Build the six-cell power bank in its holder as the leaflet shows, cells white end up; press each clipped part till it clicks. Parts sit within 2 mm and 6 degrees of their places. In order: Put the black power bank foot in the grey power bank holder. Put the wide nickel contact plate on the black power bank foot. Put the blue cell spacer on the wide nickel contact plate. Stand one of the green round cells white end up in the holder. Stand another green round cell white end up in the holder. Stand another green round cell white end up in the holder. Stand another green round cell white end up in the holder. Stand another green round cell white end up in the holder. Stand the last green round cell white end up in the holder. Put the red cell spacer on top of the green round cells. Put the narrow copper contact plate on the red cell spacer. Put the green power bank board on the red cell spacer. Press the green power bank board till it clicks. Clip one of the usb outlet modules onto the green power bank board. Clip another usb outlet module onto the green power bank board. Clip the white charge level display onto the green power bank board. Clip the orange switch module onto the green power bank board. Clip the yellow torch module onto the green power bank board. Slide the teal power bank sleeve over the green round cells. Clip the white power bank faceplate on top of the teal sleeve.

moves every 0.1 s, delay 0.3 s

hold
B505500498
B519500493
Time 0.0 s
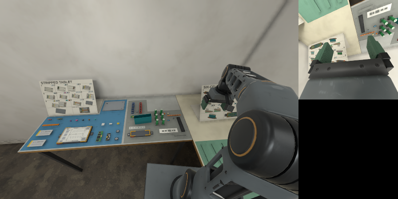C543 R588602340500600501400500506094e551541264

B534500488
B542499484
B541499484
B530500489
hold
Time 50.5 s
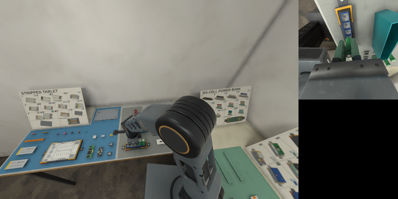C543 R479660319499600501487499599017e522549279

R502501500
R504502500
R504505501
R503507501
R502507500
R501505500
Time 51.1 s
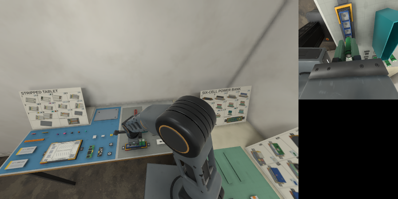C543 R480661319499600501487499599017e522549280

R500505500
R500506500
R500506500
R500505500
hold
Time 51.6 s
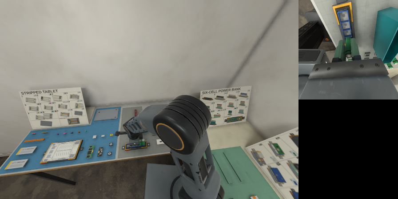C543 R481665319500600501487499599017e521550281

hold
R500501500500500500510
hold
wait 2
R500500500
hold
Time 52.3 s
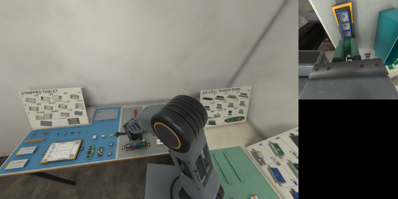C543 R481666319500600501487499599025e520550282

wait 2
R500493500
R500485500
R500476500
R501472502500500500503
R506475511
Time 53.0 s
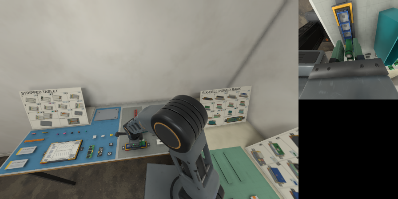C543 R481663319499600501487499599027e521549280

R512483521
R518491534
R522496543
R525501548
R526504549
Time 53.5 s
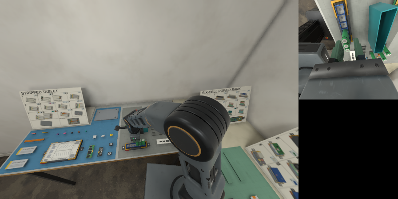C543 R485652327499600501487499599030e527547279

R525507548
R525509547
R524510545
R521511541
R515510529
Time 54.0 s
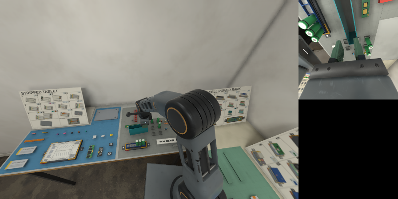C543 R498654352499600500487500599030e529552293

R509508517
R504505507
hold
hold
hold
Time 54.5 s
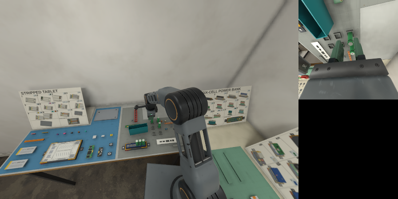C543 R506658366500600501487499599030e530558302

hold
R501501501
R502503501
R503507501
R502510500
R501513500
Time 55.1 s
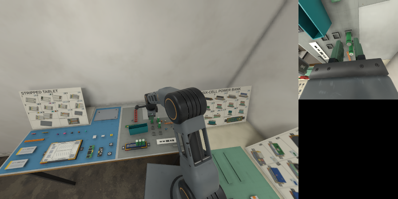C543 R506659366500600501487499599030e530559303

R500515500
R500516500
R500516500
R500511500
R500506500
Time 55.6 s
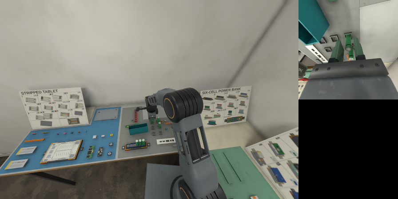C543 R506667366500600501487499599030e529561306

R500503500
hold
hold
R501499500500500500470
hold
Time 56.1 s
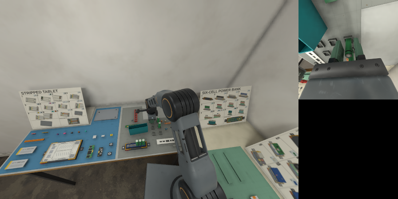C543 R506670366500600501487499599030e528563308

hold
hold
hold
hold
hold
hold
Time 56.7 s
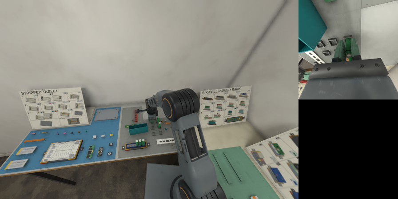C543 R506669366500600501487499599017e528563307

R500493500
R499483499
R497469495
R493459490
R488455482
R482456473
R477462465
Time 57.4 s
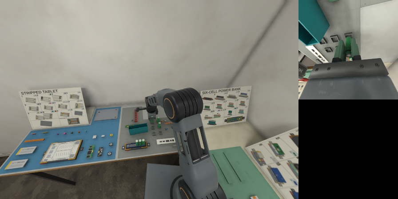C543 R505658364500600501487499599017e530557301

R474469461
R471478458
R469485455
R469495454
R469504454
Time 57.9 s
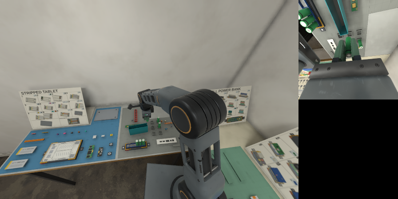C543 R495640348500600501487499599017e531547283

R471517457
R474529462
R481539472
R488544482
R494536491
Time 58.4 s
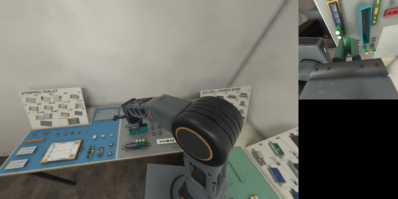C543 R479642325500600501487499599017e528546275

R498524496
R500511499
hold
hold
hold
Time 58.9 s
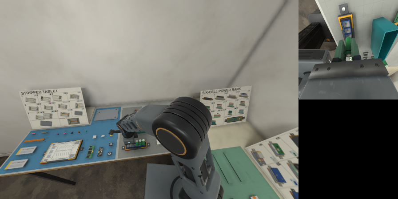C543 R474659318500600501487499599017e520550279

hold
R502501500
R504502500
R504505501
R503507501
R502507500
R501505500
